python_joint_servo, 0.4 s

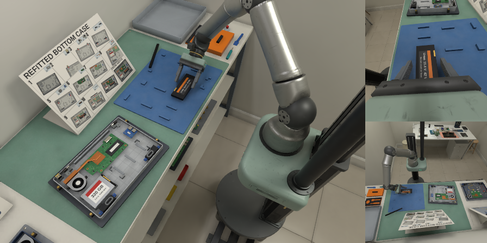R joints 35 46 6 100 42 72 33, 501 -90 41, 0 80 -60, 100 1 0, 74. Torso joints 519. Base. Camera 133 640 891, 27 -51 -82, -88 -47 1
arm.servo_j([0.609, 0.809, 0.113, 1.740, 0.731, 1.250, 0.575])
arm.gripper.move(0.074)
torso.move(0.519)
base.move(0.000, 0.000, 0.000)

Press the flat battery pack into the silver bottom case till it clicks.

arm.servo_j([0.609, 0.829, 0.113, 1.737, 0.733, 1.237, 0.563])
